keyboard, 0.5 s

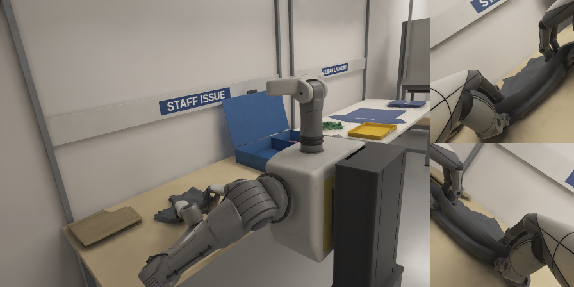R -112 727 1321, -42 86 28, -72 -51 48, 4, tips 18 45 131, 25 65 135, 6 66 135, -11 63 132. L -235 728 1208, -22 86 46, 38 51 -77, 2, tips 18 -46 131, 25 -64 135, 6 -65 136, -12 -60 132. Base. Camera 1549, -3 29 96, 99 11 0

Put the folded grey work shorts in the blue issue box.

R> a2 r21 w2 k1 l1 x4 middle 0 -2 -1 L> a2 r21 w3 k1 l1 x2
